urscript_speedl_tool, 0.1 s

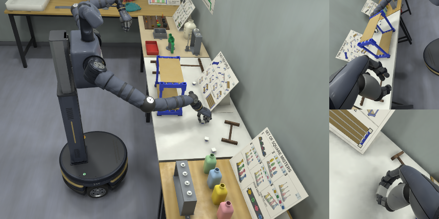R 347 1198 1366, 0 100 0, 99 0 14, 20, tips 15 29 124, 23 64 125, 6 65 125, -10 40 63, -21 39 57. L -240 884 2018, 0 100 0, -64 0 77, 16, tips 15 -31 124, 23 -63 125, 7 -62 125, -10 -40 66, -21 -40 59. Base. Camera 1222, 5 63 77, 100 -8 0

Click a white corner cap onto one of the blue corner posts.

speedl(in_tool([0.001, -0.001, -0.082, 0.00, 0.00, 0.00]), a=5) # right
rq_move(241) # right
set_thumb([0.000, 0.000, 0.000]) # right
set_index([0.000, 0.000, 0.000]) # right
set_middle([0.000, 0.000, 0.000]) # right
set_ring([0.000, 0.000, 0.000]) # right
set_little([0.000, 0.000, 0.000]) # right
speedl(in_tool([0.000, 0.000, 0.000, 0.00, 0.00, 0.00]), a=5) # left
rq_move(214) # left
set_thumb([0.000, 0.000, 0.000]) # left
set_index([0.000, 0.000, 0.000]) # left
set_middle([0.000, 0.000, 0.000]) # left
set_ring([0.000, 0.000, 0.000]) # left
set_little([0.000, 0.000, 0.000]) # left
set_base([0.000, 0.000, 0.00])
